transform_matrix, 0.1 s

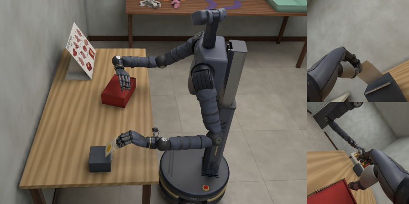R 525 8 926, -9 66 -74, -52 61 60, 75, tips 15 1 124, 21 92 126, 4 92 125, -12 92 122, -28 94 107. L 462 485 946, 89 18 -43, -42 -8 -90, 0, tips 15 -44 123, 20 -55 125, 4 -55 125, -12 -52 120, -28 -52 109. Base. Camera 212 1536 2069, 6 -78 -62, -99 -11 4
right matrix: -0.850 -0.518 -0.091 0.525 -0.440 0.605 0.663 0.008 -0.289 0.604 -0.743 0.926; gripper: 0.075; thumb: 0.015 0.001 0.124; index: 0.021 0.092 0.126; middle: 0.004 0.092 0.125; ring: -0.012 0.092 0.122; little: -0.028 0.094 0.107
left matrix: 0.194 -0.420 0.887 0.462 -0.981 -0.079 0.177 0.485 -0.004 -0.904 -0.427 0.946; gripper: 0.000; thumb: 0.015 -0.044 0.123; index: 0.020 -0.055 0.125; middle: 0.004 -0.055 0.125; ring: -0.012 -0.052 0.120; little: -0.028 -0.052 0.109
base: 0.000 0.000 0.000

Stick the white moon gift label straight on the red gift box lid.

right matrix: -0.850 -0.519 -0.090 0.524 -0.440 0.606 0.663 0.009 -0.289 0.603 -0.743 0.926; thumb: 0.015 0.002 0.124
left matrix: 0.193 -0.413 0.890 0.460 -0.981 -0.081 0.175 0.484 0.000 -0.907 -0.421 0.966; thumb: 0.016 -0.055 0.119; index: 0.020 -0.047 0.122; middle: 0.005 -0.051 0.123; little: -0.028 -0.053 0.109
